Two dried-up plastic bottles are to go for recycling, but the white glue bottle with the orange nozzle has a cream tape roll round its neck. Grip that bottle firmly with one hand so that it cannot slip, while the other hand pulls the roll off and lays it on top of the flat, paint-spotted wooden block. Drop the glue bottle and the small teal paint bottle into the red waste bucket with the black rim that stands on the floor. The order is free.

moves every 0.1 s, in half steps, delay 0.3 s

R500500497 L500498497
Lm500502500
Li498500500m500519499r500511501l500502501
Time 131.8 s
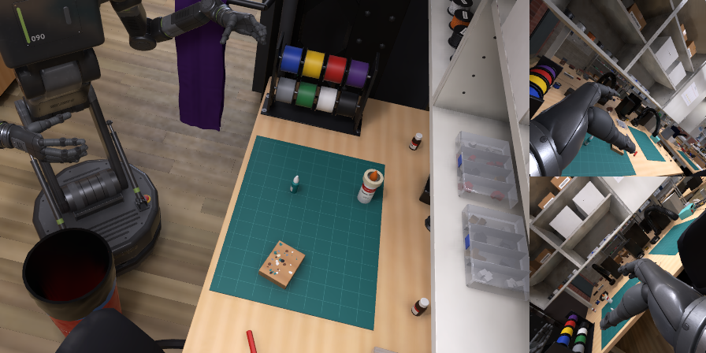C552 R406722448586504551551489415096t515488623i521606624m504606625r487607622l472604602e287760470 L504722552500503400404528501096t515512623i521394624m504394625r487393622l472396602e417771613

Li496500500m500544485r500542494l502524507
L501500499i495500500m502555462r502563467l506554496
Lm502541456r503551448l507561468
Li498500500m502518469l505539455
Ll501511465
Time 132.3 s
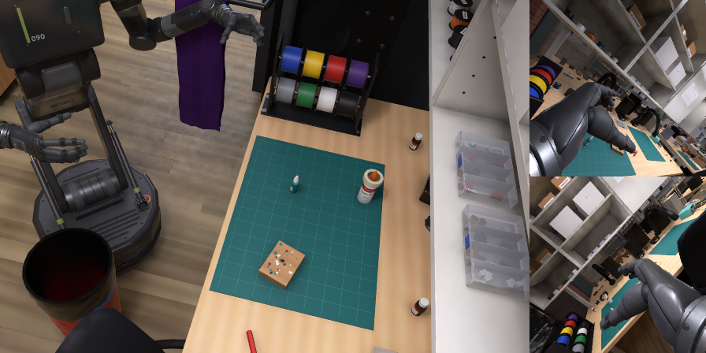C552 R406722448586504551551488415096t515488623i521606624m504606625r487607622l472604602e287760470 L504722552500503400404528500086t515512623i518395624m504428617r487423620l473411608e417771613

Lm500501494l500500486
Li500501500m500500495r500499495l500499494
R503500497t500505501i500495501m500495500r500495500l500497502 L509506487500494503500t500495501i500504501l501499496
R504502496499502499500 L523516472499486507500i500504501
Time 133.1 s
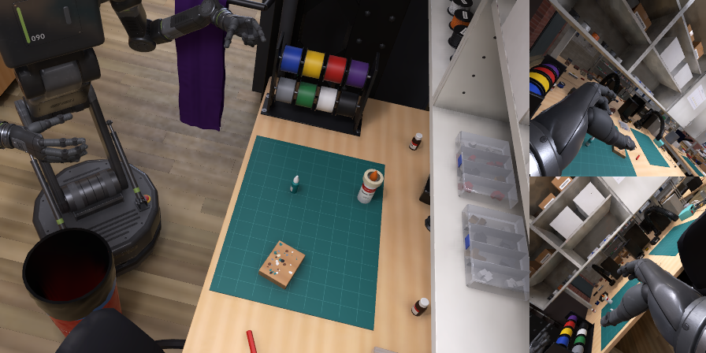C552 R406723448587504550550488414094t515493624i521601625m504602625r488602622l472602604e287760470 L507724549507503400403525494065t515508624i516399625m506457574r490460566l479461560e417772612

R508508491496506499500t500506501i500497501m500498500 L566530441498464514500m500500501r499500500
R508508491496506499500t500513501i500493501m500496500 L571530441498464517500r500500501l500500501
R511508491497506500500t500497499i500501499m500499500 L575526439496464519500
R512510492497506500500i500503499 L580526440496464519500e522484338
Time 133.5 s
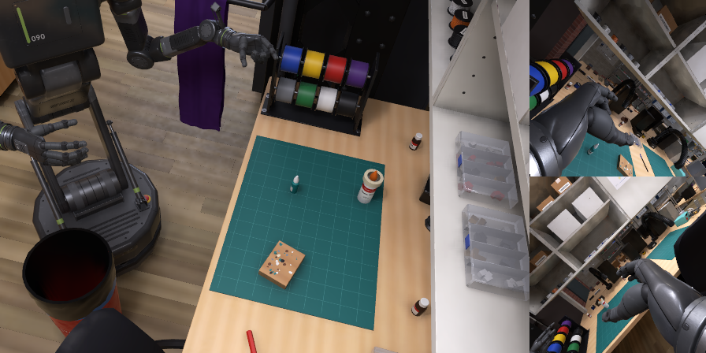C552 R407724446589505545546485412085t515498625i521597626m504599625r488599622l472599605e289762472 L520731537530501405406515471056t515502625i515405626m506457574r490460566l479461559e419778596

R514510491m500501500 L586522443498464517500e534472368
R515512492499504499500m500501500 L591518445499466518500e547464393
R515512492499504499500 L596512450499468518500e560456408
R517512494497504500500 L602508455499472518500e566444411
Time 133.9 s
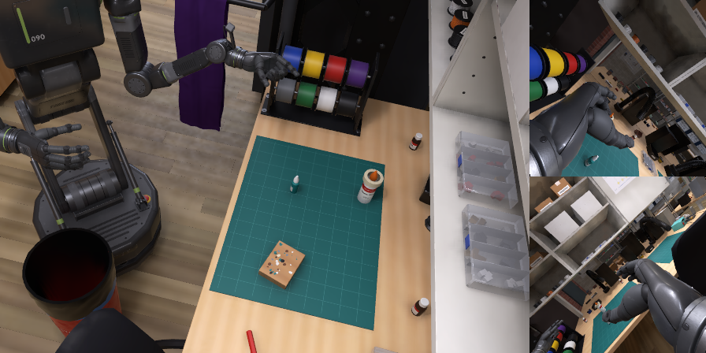C552 R410727445591506542542482411085t515497625i521597626m504597625r488599622l472599605e292765474 L536736525552504415415503448060t515504624i515402625m506457574r490460566l479461560e423779562

R518512492 L603504459501476517500e572432411
R520512494500500500500 L605502463503480517500e575422416
R520514494503498500500 L606498468505484515500e582418437
R518514495503496500500 L608494472506490514500
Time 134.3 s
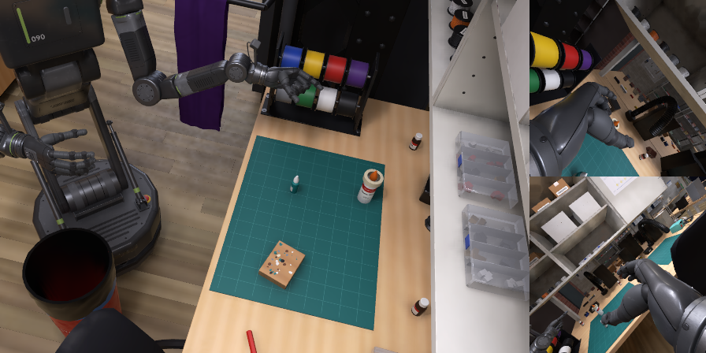C552 R413729443592506539540481410088t515495624i521598625m504598625r488599622l472599605e295766475 L557739516567510427427493432060t515504624i515402625m506457574r490460566l479461560e435770543

R520514496504494501500 L609494476509500511500
R518514498506492503500 L611494477513508509500
R518516501507488504500 L605496477517516505500
R514514499509486502500 L591500478520524502500
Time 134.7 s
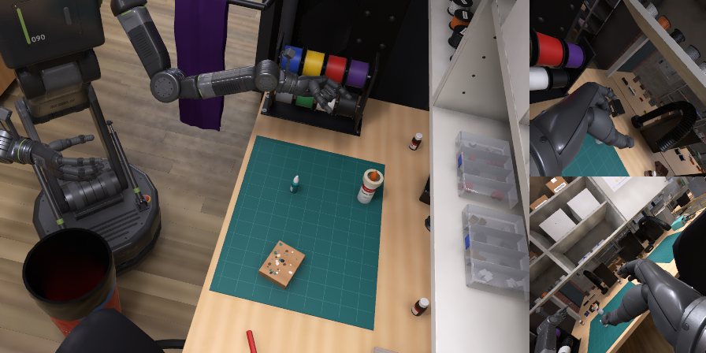C552 R417732441591506541541482411088t515495624i521598625m504598625r488599622l472599605e298766473 L579739508572520434434489425060t515504624i515402625m506457574r490460566l479461560e451754530

R508512500509488502500 L570504483518526498500
R503508500507492501500 L545504490514522497500
R499504501504494501500 L520504496508514500500
L506500503
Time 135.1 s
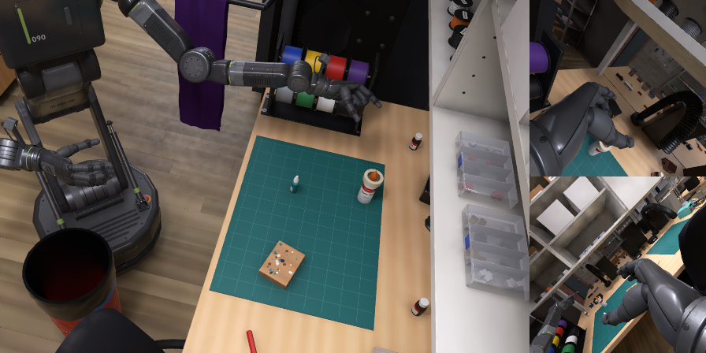C552 R421736441587505549549488414088t515495624i521598625m504598625r488599622l472599605e298763467 L599739502562530428425496434060t515504624i515402625m506457574r490460566l479461560e472737536

hold
hold
hold
hold
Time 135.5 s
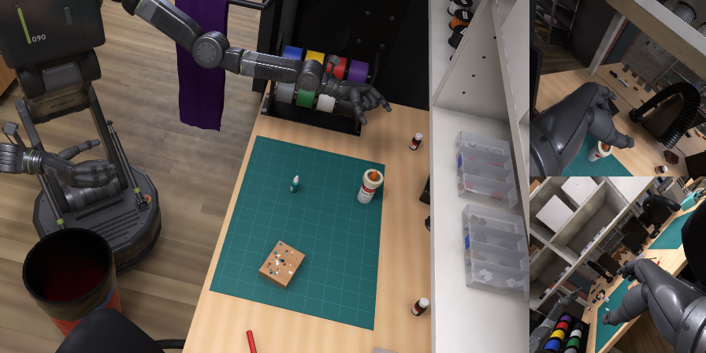C552 R422737441585504552552491415088t515495624i521598625m504598625r488599622l472599605e299761465 L604740501557533424420500440060t515504624i515402625m506457574r490460566l479461560e481728543

hold
R496496502 L494496503
hold
R496498502 L494494500
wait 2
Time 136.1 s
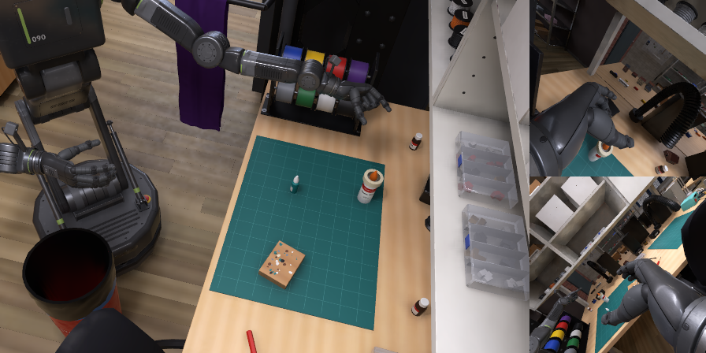C552 R422737441585504552552491415088t515495624i521598625m504598625r488599622l472599605e299761465 L604740501557533425420499440060t515504624i515402625m506457574r490460566l479461560e481728543

hold
R497496500 L497498500
L497500500
Re498502493 L497504503e500510500
Re500508492 L497508503e499518499
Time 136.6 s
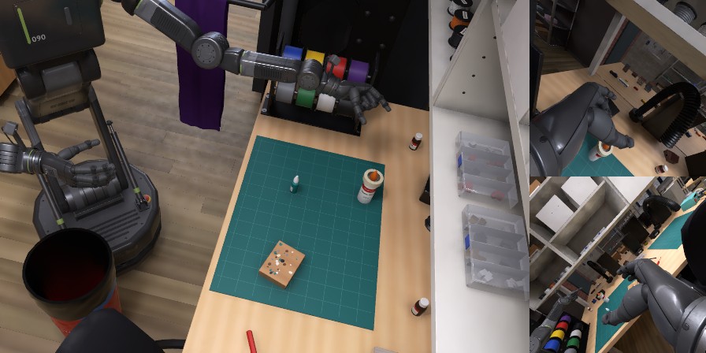C552 R422737442585504552552491415088t515495624i521598625m504598625r488599622l472599605e298761465 L603740501556533424420499440060t515504624i515402625m506457574r490460566l479461560e481728543

Re502514491 L496516502e498524496
Re504518493 L496516499e498524496
R496494502e505522491 L497520500e498528496
Re508526491 L497524500e501532496
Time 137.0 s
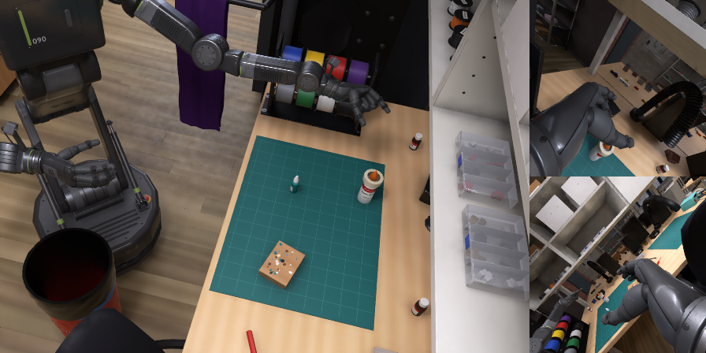C552 R422737442585504552552491415088t515495624i521598625m504598625r488599622l472599605e298762464 L603742501556533425420499440060t515504624i515402625m506457574r490460566l479461560e481730543

Re510530490 L497528500e500538494
Re511532488 L497532500e500542494
Re512534487 L497534500e500546494
Re515536484 L499536501501500499500e498550493
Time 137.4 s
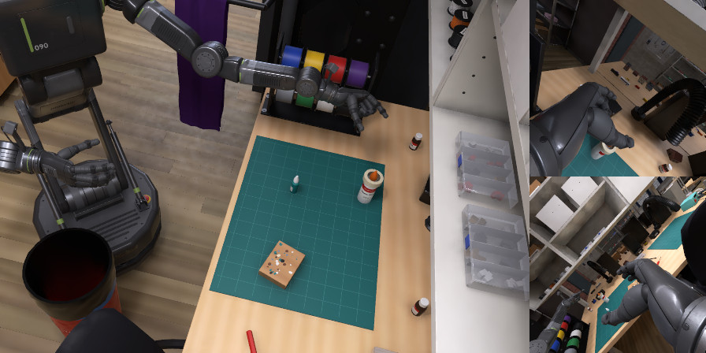C552 R421736442585504552552491415088t515495624i521598625m504598625r488599622l472599605e299766463 L603748501556533424420499440060t515504624i515402625m506457574r490460566l479461560e481736542

Re516538482 L499538501e500554492
Re518540481 L497540500e500558492
R497496500e519540479 L497542500e500560492
Re520538478 L497544500e500560492
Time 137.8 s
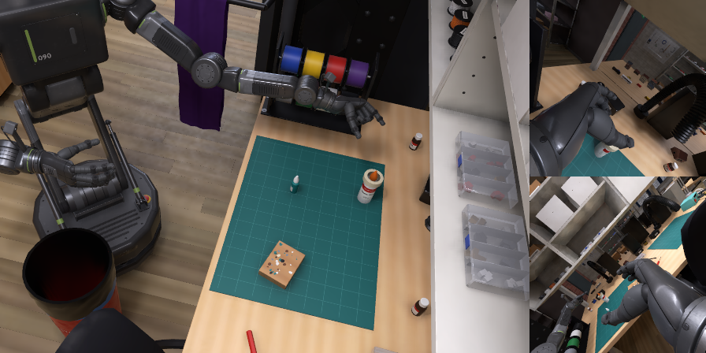C552 R422737442585505552552491415088t515495624i521598625m504598625r488599622l472599605e301773460 L604756501557534425420500440060t515504624i515402625m506457574r490460566l479461560e480745541

Re522538477 L497546500e500562492
Re522538477 L497544500e498562490
Re522536474 L496546502e498562490
Re522532474 L496544502e500560492
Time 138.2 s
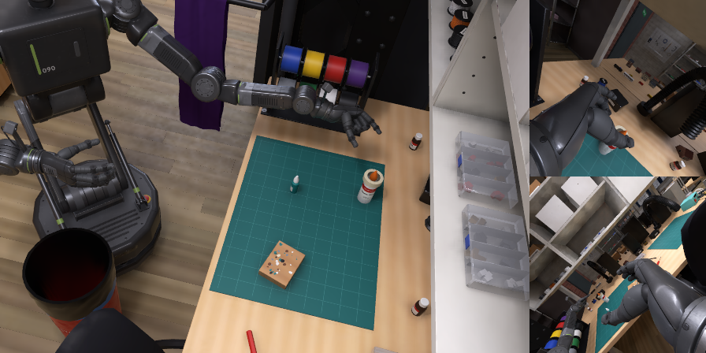C552 R422736442585504552552491415088t515495624i521598625m504598625r488599622l472599605e305781456 L604766501557533425420500440060t515504624i515402625m506457574r490460566l479461560e480758539

Re523532472 L497544500e500558492
R497498503e524532471 L497542500e501558490
Re526530469 L497540500e502560489
Re524528468 L497536500e502560489
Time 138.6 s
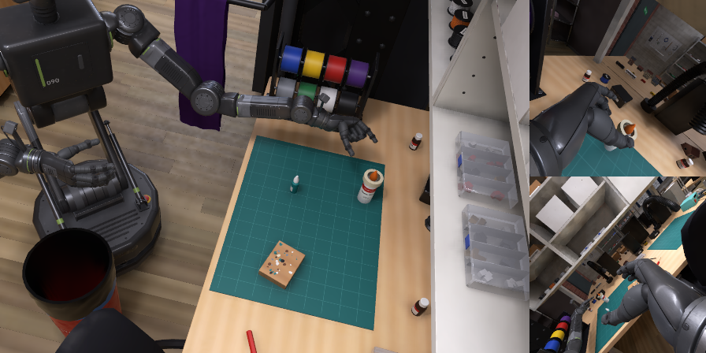C552 R422736442585504552552491415088t515495624i521598625m504598625r488599622l472599605e309789451 L603776501557533425420500440060t515504624i515402625m506457574r490460566l479461560e480770537

Re526528466 L497536500e502560489
Re528528466 L499534501e504560487
Re530526465 L499532501e504560487
Re530526462 L499528501e507560487
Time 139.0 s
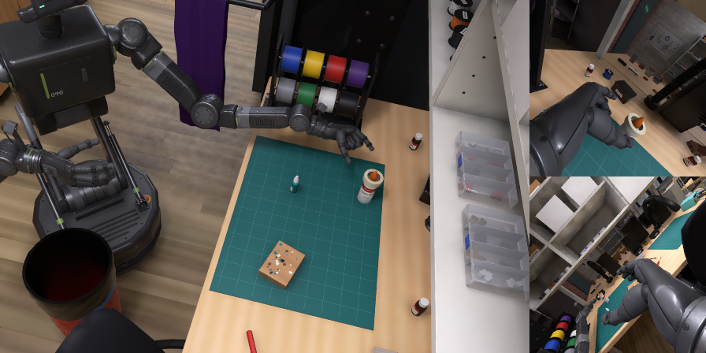C552 R422736442585504552552491415088t515495624i521598625m504598625r488599622l472599605e314795445 L603785501557534425420500440060t515504624i515402625m506457574r490460566l479461560e480783535

R497498500e527520468 L496522502e505552488
Re522516474 L496518502e504542490
R496498502e515512481 L496514502e502530491
Re512510484 L496514502e503524494
